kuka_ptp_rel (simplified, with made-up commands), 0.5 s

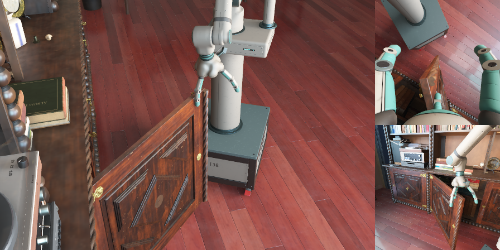R joints -9 14 25 99 9 56 -30, 441 33 805, -26 9 -96, 82 55 -18, 184, tips 0 -106 179, 91 53 179, -91 53 179. Camera 1996 415 1763, -77 -25 -59, -29 96 -2

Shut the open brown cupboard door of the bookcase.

PTP_REL {A1 13.58, A2 -0.62, A3 1.81, A4 2.20, A5 -12.68, A6 -2.65, A7 0.53}
